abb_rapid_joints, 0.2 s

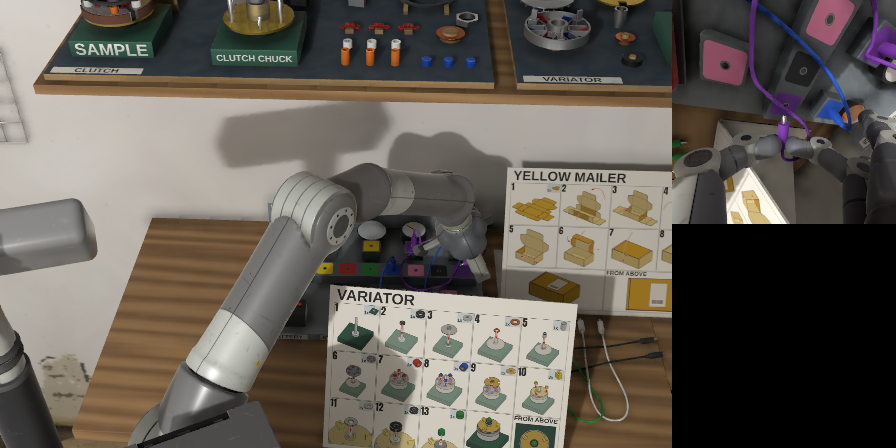R joints 62 47 -2 76 -6 34 -65, 410 -706 945, 20 -41 -89, 96 -10 27, 4, tips 0 -15 158, 30 95 176, 0 12 160, -30 106 171. Torso joints 754. Base. Camera -694 62 2160, 71 -29 -64, -40 -92 -2
MoveAbsJ [62.1,47.2,-2.2,76.1,-6.1,34.1,-64.6], vmax, fine, tool0;
g_MoveTo 3.8;
Set_thumb [0.0,-15.3,158.1];
Set_index [30.3,95.3,176.0];
Set_middle [0.0,11.8,160.0];
Set_ring [-30.3,106.3,171.4];
Set_torso [753.6];
Set_base [0.0,0.0,0.0];

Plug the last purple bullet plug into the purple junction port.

MoveAbsJ [55.2,45.9,-9.1,82.8,-6.6,19.7,-55.6], vmax, fine, tool0;
g_MoveTo 0.0;
Set_thumb [0.0,-0.3,149.1];
Set_index [30.3,94.3,176.0];
Set_middle [0.0,-10.2,145.0];
Set_ring [-30.3,107.8,170.8];
